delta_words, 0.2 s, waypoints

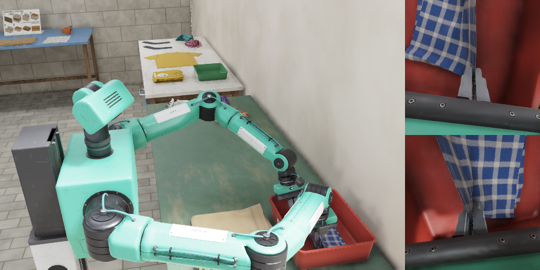R 366 922 1017, 15 98 10, 97 -16 16, 4. L 318 915 1160, 20 93 -30, -98 16 -15, 3. Base. Camera 968, -1 45 89, 100 3 0

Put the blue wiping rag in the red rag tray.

R right 1 up 1 near 1 tipaway 0 close 4 L left 1 down 1 away 1 tipaway 0 close 1 B500500500
